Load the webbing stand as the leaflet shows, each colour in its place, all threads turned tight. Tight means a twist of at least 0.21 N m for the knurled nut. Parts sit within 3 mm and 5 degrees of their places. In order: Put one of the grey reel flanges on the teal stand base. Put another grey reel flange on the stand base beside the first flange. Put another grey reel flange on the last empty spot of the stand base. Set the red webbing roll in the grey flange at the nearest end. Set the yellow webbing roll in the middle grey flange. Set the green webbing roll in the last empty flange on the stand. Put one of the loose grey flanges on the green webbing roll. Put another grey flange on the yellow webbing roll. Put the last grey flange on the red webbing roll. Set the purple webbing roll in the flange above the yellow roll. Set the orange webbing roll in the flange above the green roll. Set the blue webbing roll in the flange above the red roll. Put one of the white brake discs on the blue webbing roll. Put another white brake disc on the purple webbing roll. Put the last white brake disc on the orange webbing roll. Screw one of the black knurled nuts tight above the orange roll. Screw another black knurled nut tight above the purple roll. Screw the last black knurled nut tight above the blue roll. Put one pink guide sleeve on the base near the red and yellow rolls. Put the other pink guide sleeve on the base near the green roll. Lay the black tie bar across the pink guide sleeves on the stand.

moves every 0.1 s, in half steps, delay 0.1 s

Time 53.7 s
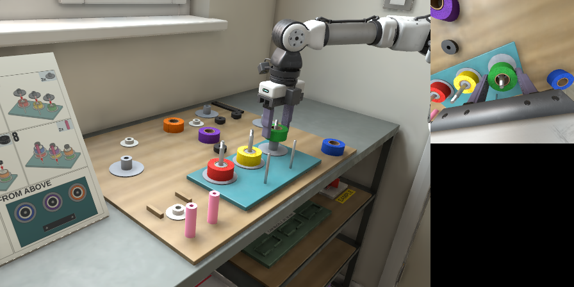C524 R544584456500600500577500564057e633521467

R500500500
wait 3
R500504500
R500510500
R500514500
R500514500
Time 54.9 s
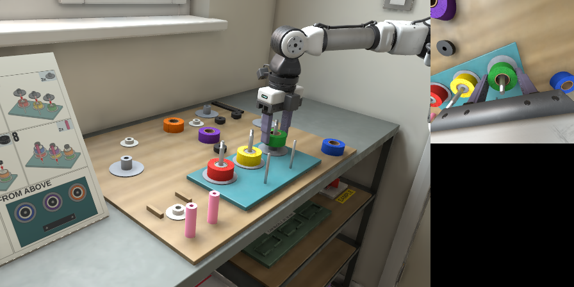C524 R544588456500600500577500564057e633523467

hold
R500504500
R500510500
R500516500
R500520500
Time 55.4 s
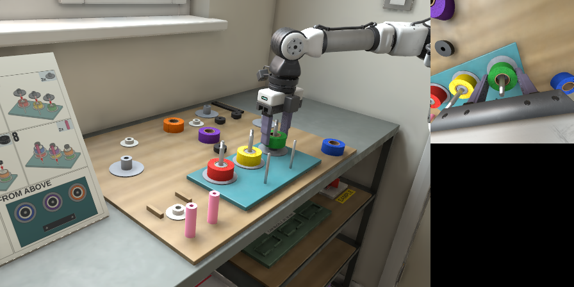C524 R544589456500600500577500564057e633524467

R500516500
R500510500502500501517
hold
R500502500
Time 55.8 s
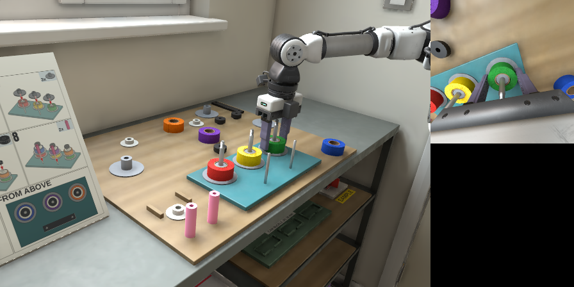C524 R544592456499600501577500564057e633526468

hold
hold
hold
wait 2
R500482500500500500466e499484497
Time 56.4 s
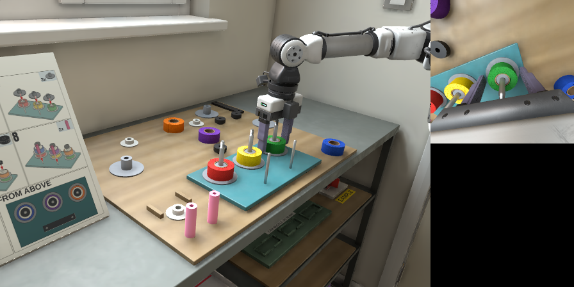C524 R544592456499600501577500564074e633526468

R501460503e501470494
R501434512
R500420525
R502426548
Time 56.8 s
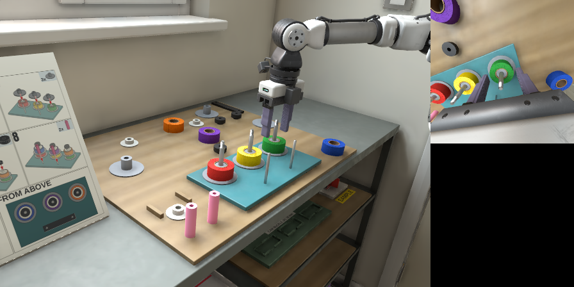C524 R544582458499600501577500564051e634521467

R504442570
R503468585498500499500
R503490597e492500503
R503510598
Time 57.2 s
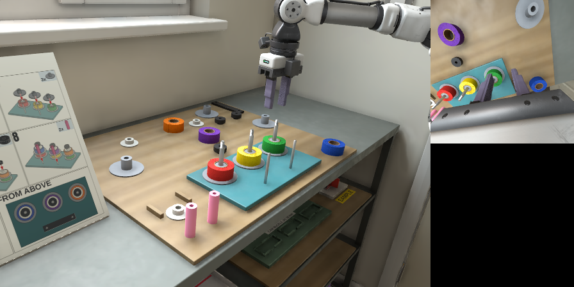C524 R544571474499600500577501564040e635518465

R503522597
R504534595
R504542590e480526512
R503550581e478522511
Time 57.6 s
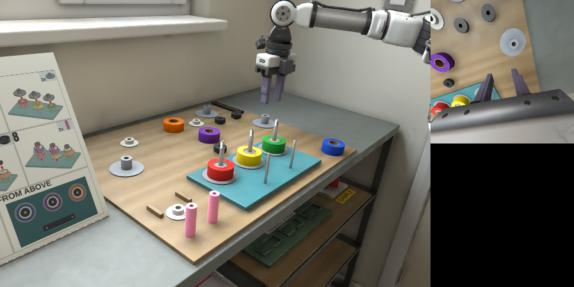C524 R546577495500600499577501564040e632522467

R501552571
R500546547
R500538522
R501522507
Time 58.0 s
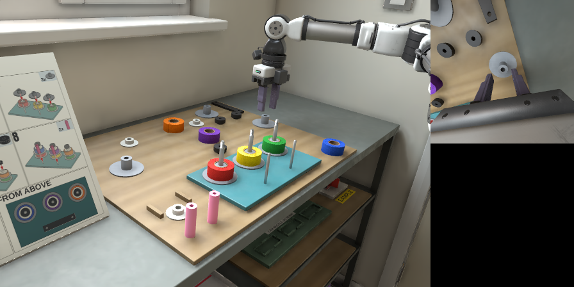C524 R546587508500600500577501564040e628528470

R499510502
hold
hold
hold
hold
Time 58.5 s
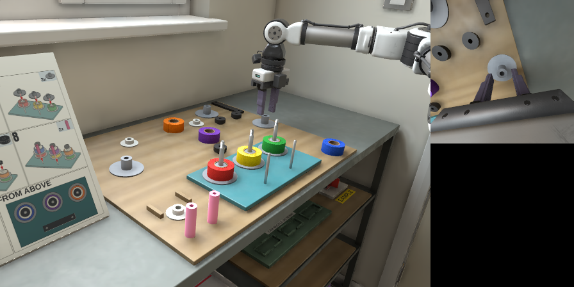C524 R546589508500600500577500564040e628529470

hold
R501508498
R501516498500502500500
R500528500
R500534500500500500473
R498526499
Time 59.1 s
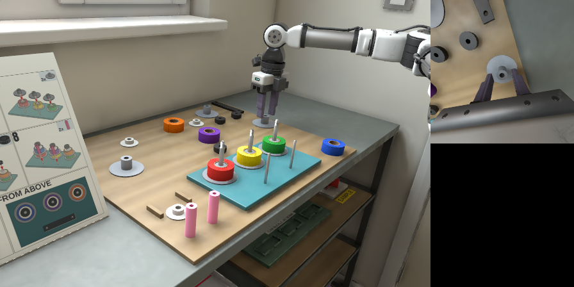C524 R546592508500600500578500563040e628531470

R500512500
hold
hold
hold
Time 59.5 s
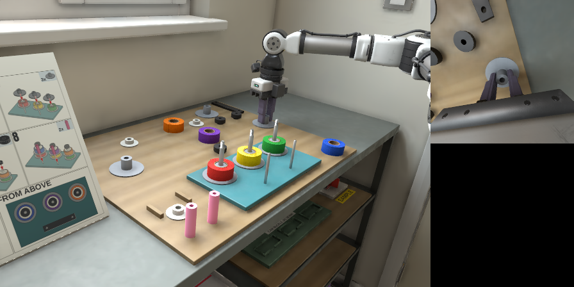C524 R546596508500600500578500563023e628533470

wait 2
R499484493
R500468479e506476497
R498454456e513466493
R497448433e519466490
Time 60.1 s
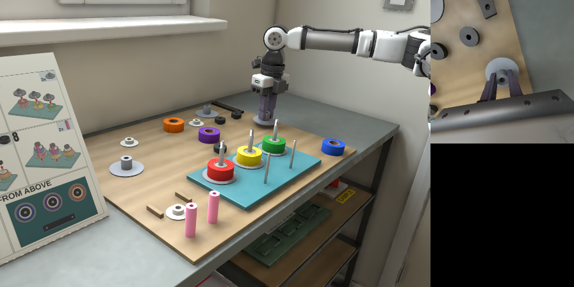C524 R546591505500600500578500563023e628531470

R497446419
R498448413
R498452413
R497454410e510466489
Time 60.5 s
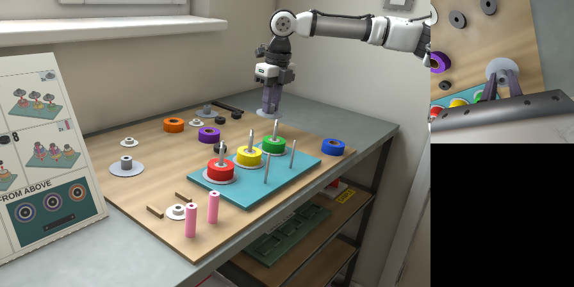C524 R545580487499600501578500563023e633524467

R496456410
R496460408
R496468410
R496478417e494476495
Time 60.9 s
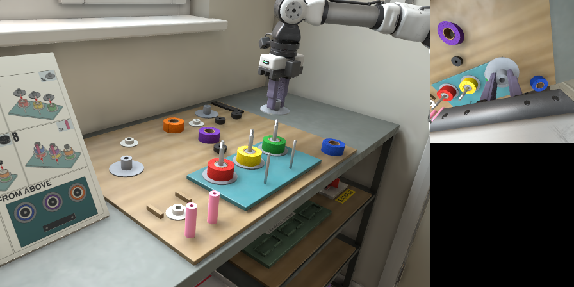C524 R544571468499600501578500563023e635517465

R497494437
R499508463
R498510486
R499506497
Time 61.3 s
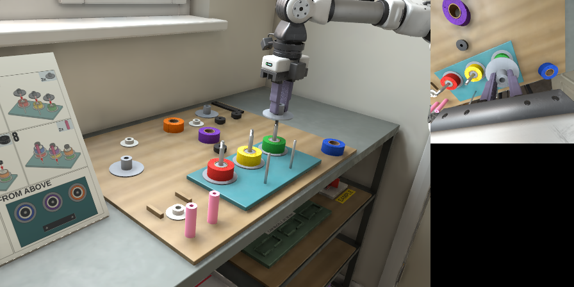C524 R544570456500600500577500563023e634514465

hold
R500502500
hold
hold
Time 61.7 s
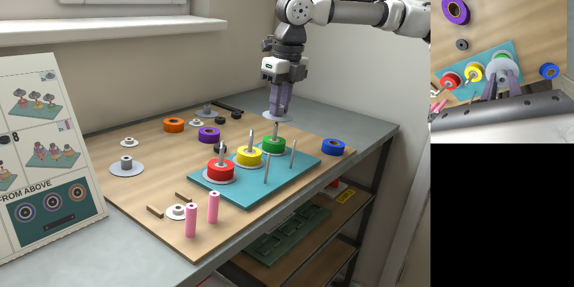C524 R544571456499600500577500563023e634515465

hold
R500504500
R500510500
R500516500
R500522500
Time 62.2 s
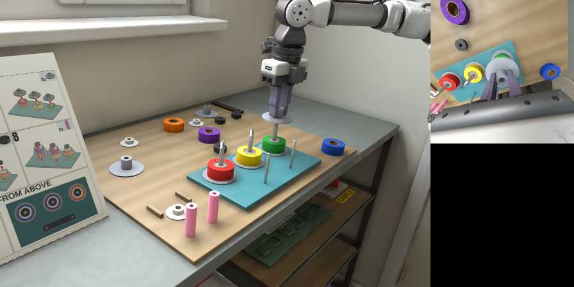C524 R544572456499600500577500563023e634515465

R500526500
R500524500
R500514500
hold
